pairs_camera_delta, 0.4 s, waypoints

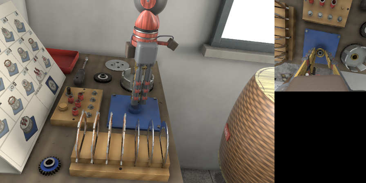R 0 8 654, -11 83 55, -23 -56 80, 36. Base. Camera 1256, 12 -83 -55

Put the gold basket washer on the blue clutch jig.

position x=-2 y=+14 z=+9 rotation rx=+0.0 ry=-0.1 rz=+0.1 grip=-6 | base forward=+0 left=+0 turn_left=+0.0
